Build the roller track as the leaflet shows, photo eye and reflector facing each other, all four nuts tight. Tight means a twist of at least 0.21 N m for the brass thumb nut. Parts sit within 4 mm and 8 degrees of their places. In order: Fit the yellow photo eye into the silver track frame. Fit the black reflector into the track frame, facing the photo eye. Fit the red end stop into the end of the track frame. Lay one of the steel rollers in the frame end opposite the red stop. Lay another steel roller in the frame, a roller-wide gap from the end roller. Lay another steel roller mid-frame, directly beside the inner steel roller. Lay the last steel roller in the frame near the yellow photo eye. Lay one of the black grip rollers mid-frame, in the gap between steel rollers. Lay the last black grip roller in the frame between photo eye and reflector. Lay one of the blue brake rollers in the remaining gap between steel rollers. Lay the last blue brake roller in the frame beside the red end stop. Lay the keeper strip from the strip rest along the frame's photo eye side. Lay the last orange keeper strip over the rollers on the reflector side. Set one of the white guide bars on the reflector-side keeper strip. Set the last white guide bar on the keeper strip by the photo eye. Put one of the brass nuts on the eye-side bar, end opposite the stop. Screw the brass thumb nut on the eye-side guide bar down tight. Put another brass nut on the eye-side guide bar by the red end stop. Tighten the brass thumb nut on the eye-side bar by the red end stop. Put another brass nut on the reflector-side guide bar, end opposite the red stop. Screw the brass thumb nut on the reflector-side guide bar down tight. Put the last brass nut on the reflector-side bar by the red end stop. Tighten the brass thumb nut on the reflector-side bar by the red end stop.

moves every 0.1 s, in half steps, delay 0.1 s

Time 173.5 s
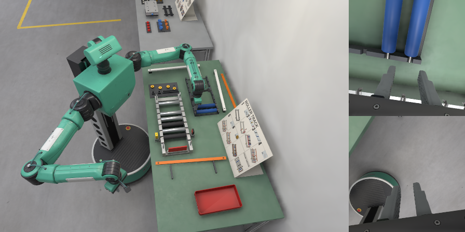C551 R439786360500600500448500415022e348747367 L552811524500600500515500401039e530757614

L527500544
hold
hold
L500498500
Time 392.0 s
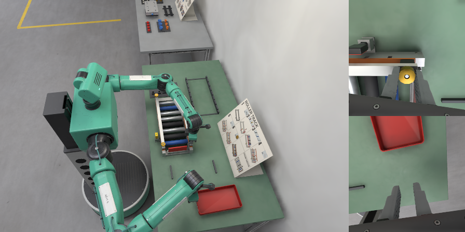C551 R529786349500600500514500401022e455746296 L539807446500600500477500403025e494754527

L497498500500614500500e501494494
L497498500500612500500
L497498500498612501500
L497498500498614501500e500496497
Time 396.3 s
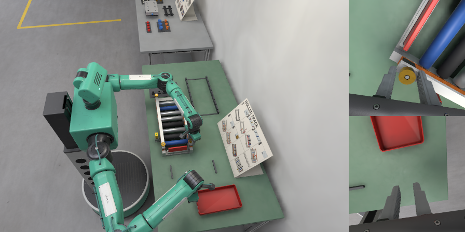C551 R529786349500600500514500401022e455746296 L539807445499600500442500581036e494753527

L498498501502388499500
L497498500500388500500e499508496
L498498501500386500500
L497498502500386500500e501504494
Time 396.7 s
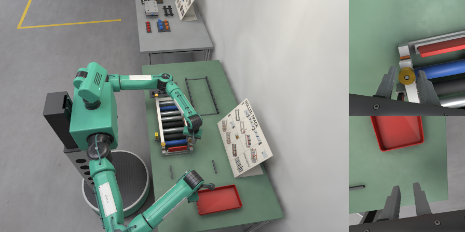C551 R529786349500600500514500401022e455745296 L539807445500600500401500513036e494754527

L497498502500386500500
L497498502500386500500
L497498502500386500500e499508498
L498498501500388500500
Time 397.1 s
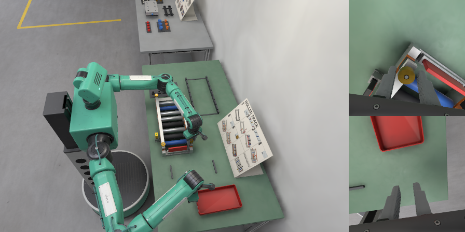C551 R529786349500600500514500401022e455745296 L539807445500600500423500436036e494756527

L498498501500388500500
L498498501500386500500e499508496
L498498501500386500500
L497498502500386500500
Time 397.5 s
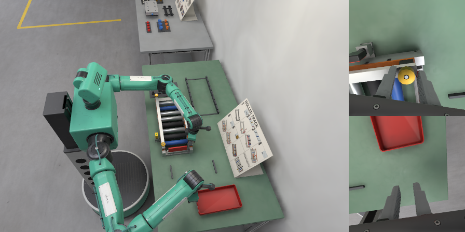C551 R529786349500600500514500401022e455745296 L539807445499600500504500400036e494758526

L497498502500386500500e499510496
L497498502500386500500
L498498501500386500500
L497498500500388500500e500510493
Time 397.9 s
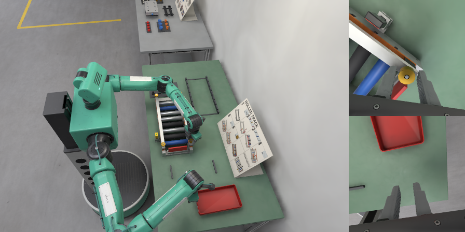C551 R529786349500600500514500401022e455745296 L539807445499600500568500427036e494759526

L498498501502388499500
L497498502502388499500
L497498502500418500500
L498498501499462498500
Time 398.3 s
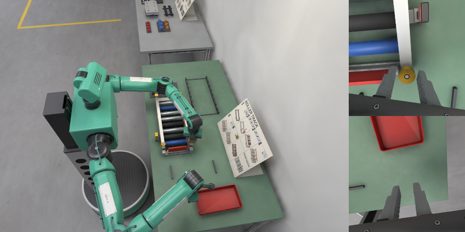C551 R529786349500600500514500401022e455745296 L539807445499600500600501508036e494763526

hold
L497498502500500500464
hold
hold
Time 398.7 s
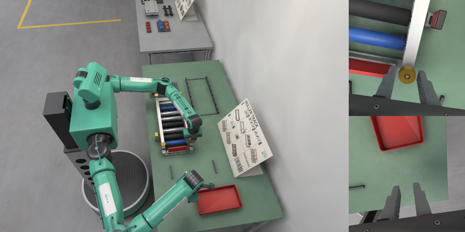C551 R529786349500600500514500401022e455745296 L539807445500600500599500516027e493763526

hold
L497498502500502500500
L497498502500534500500e502490499
L497498502500576500500
L497498502500604500500
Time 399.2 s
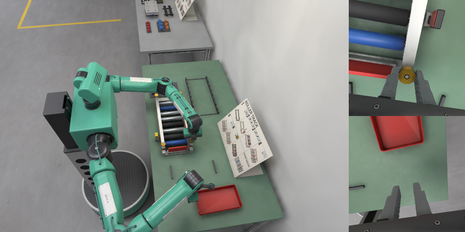C551 R529786349500600500514500401022e455745296 L539807445500600500600500508026e494762526

L497498502500612500500
L498498501500614500500e502486499
L498498501500614500500
L498498501500614500500
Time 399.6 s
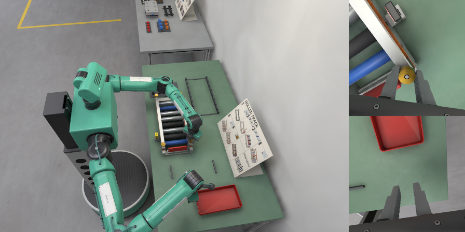C551 R529786349500600500514500401022e455745296 L539807445500600500576500436026e494760526

L498498501500614500500e500488500
L498498501500614500500
L498498501500614500500
L498498501500614500500
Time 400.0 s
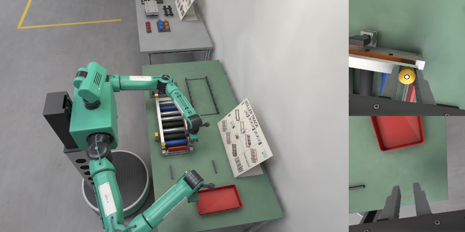C551 R529786349500600500514500401022e455745296 L539807445500600500505500400026e494757527

L498498501500614500500e500490500
L497498500498614501500
L497498500500612500500
L497498500499612498500e500492500
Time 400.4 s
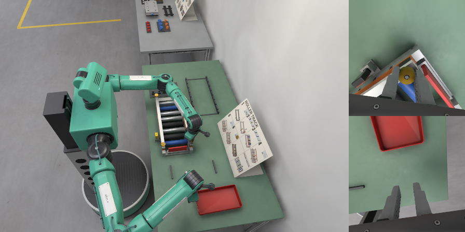C551 R529786349500600500514500401022e455745296 L539807445499600500430500428025e494756527

L497498500497614500500
L497498500500614500500
L496498501500614500500
L496498501500614500500e500496497
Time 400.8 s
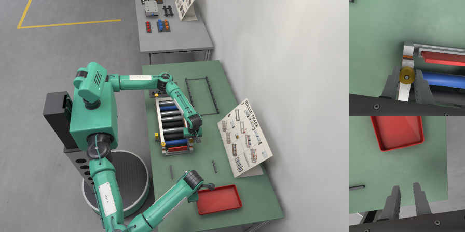C551 R529786349500600500514500401022e455745296 L539807445500600500401500511025e494754527

L496498501500614500500
L496498501498614501500e500492500
L497498500498614501500
L497498500500614500500
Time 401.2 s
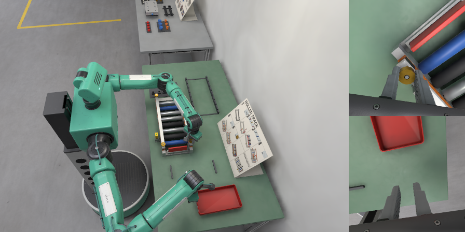C551 R529786349500600500514500401022e455746296 L539807445500600500440500580025e495753527

L496498501500614500500
L496498501500614500500e500494497
L496500501500614500500
L496500501500614500500
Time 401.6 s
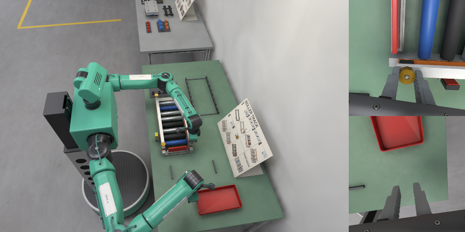C551 R530786349500600500514500401022e455746296 L539807445500600500508500600025e495752527

L496500501500612500500e501500494
L496500501500582500500
L496498501500538500500
hold
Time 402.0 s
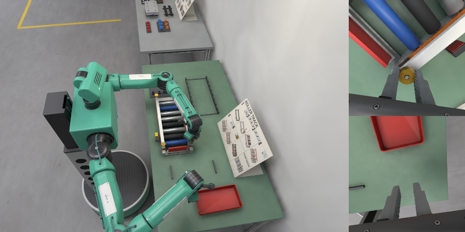C551 R529786349500600500514500401022e454745296 L539807445500600500575500566025e495751527

hold
L496498501500498500515
L496498501500498500511
hold
